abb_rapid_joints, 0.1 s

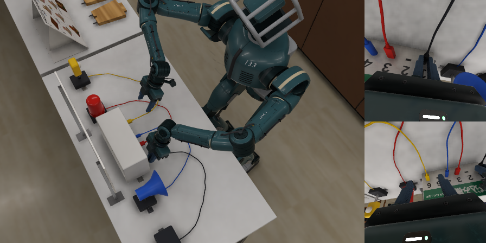R joints 107 39 -109 113 74 -73 82, 496 -149 140, 42 -4 -91, 9 100 0, 64. L joints 96 16 -112 78 -103 59 -116, 601 53 60, 41 -3 -91, 9 100 0, 11. Torso joints 324. Base. Camera 861 634 1557, -28 -38 -88, -82 58 1
T_ROB_R: MoveAbsJ [107.1,39.4,-108.6,113.2,74.0,-73.4,81.9], vmax, fine, tool0;
T_ROB_R: g_MoveTo 63.7;
T_ROB_L: MoveAbsJ [96.0,15.6,-112.4,77.9,-102.9,58.5,-115.7], vmax, fine, tool0;
T_ROB_L: g_MoveTo 11.1;
Set_torso [323.8];
Set_base [0.0,0.0,0.0];

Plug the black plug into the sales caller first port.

T_ROB_R: MoveAbsJ [107.1,39.4,-108.6,113.2,74.0,-73.4,82.0], vmax, fine, tool0;
T_ROB_L: MoveAbsJ [96.2,16.1,-112.6,79.3,-103.9,58.1,-114.5], vmax, fine, tool0;
T_ROB_L: g_MoveTo 0.1;
Set_base [0.3,-0.1,0.0];
